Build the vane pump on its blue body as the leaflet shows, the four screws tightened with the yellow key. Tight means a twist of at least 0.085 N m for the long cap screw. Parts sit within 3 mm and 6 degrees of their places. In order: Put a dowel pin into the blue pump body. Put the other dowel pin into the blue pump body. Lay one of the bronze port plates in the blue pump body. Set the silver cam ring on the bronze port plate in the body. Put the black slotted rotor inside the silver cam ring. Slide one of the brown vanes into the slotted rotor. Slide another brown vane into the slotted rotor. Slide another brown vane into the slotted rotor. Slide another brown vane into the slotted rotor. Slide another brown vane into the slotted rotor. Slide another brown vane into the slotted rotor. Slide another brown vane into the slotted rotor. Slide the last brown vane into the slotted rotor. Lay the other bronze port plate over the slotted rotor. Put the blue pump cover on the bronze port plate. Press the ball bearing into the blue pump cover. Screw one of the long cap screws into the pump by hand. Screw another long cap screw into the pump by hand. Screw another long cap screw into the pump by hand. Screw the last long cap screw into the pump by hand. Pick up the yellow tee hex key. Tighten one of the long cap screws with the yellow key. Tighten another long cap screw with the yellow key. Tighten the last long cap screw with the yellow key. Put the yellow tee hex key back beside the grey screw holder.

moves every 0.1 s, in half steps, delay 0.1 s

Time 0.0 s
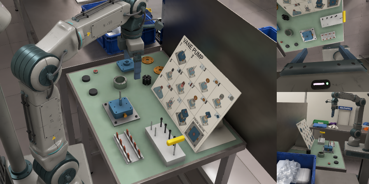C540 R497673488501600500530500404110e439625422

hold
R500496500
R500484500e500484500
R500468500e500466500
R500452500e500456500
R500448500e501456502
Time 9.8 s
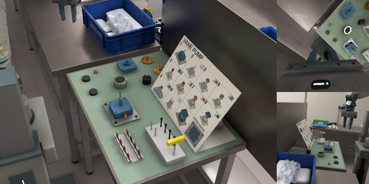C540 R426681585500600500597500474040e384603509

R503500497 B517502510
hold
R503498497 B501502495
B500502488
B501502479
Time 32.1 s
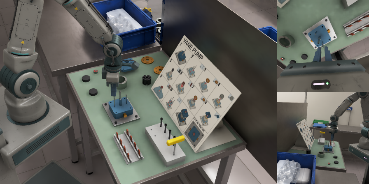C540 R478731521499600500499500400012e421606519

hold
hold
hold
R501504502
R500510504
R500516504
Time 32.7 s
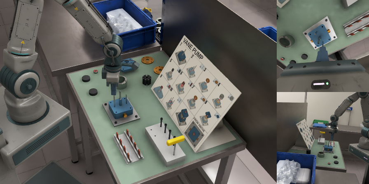C540 R478732521499600500498500400000e421607519

R499520503
R500520500
R500520500
R500520500
R497518499
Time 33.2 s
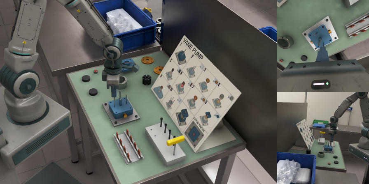C540 R478735521499600500498500400000e424608522

R497516499
R498516501
hold
hold
R499484503
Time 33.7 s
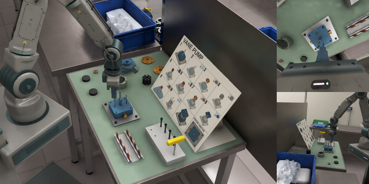C540 R478736521499600500499500400000e425608522

R505454511499498503540
R523434533500498500540
R541440558500498500540
R554464579500498500540e509514540
R561486589500498500540
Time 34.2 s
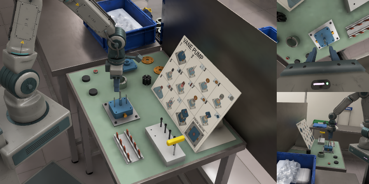C540 R483725528499600500500500400043e420607521

R563498593500498500512
R564500594500496500500
R564500594
R564500594501498497500
R563500593501498497500
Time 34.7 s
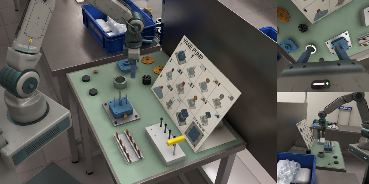C540 R501723555498600499502500400084e431618539

R563502593
R564504594502496499500
R565506592
R564514590502496499500
R561524589
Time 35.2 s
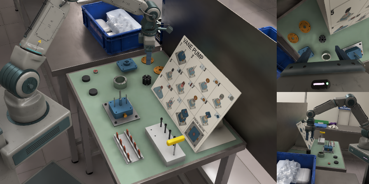C540 R517724580499600500505500400084e443634552

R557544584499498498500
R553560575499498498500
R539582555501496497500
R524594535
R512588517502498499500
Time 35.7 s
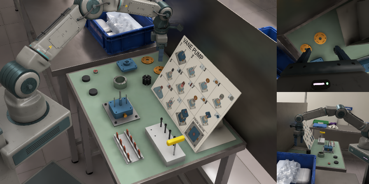C540 R530740598499600499507499400084e456658560

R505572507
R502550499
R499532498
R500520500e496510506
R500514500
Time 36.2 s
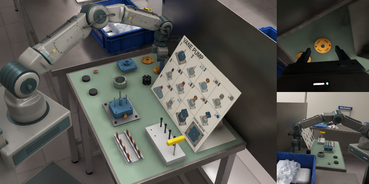C540 R531755600500600500508500400084e458665562

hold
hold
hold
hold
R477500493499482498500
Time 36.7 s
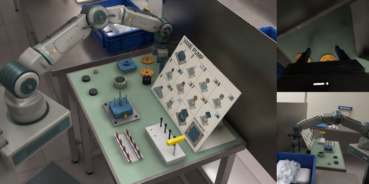C540 R531756600500600500508500400084e458666562

R452500484499464498500
R429498477502450499500
R423502475502446499500
R444516481500458500500
R472528491498478501500
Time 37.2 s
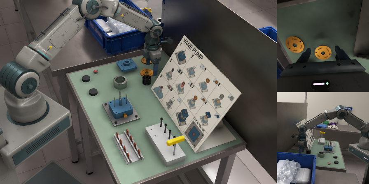C540 R516756595501600501543500410084e450650561

R494526496
hold
R499500498500500500500
hold
R500500500500500500460
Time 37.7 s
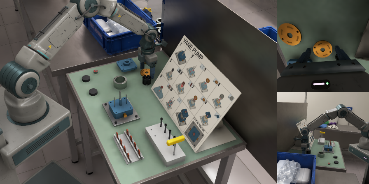C540 R514760594501600500549500413084e450651561

R500500500500500500460
R500500500500500500460
R500500500500500500490
R500496500500500500490
R500476500500500500490
R500452500500504500500
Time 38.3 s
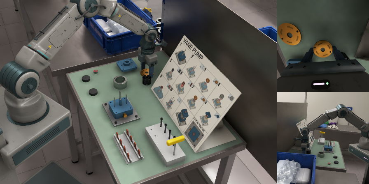C540 R514760594500600500549500413065e450651561

R498424495500516500500
R494406485500528500500
R486400469500536500500
R479406452500540500500
R471422434500542500500
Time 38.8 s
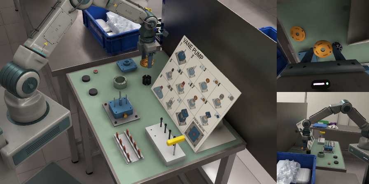C540 R513741591501600500533500405065e444639557

R465438421501544502500e451436467
R460456410499544503500e453442464
R458470405498542501500e458448459
R458484400498542501500
R458490400500544500500
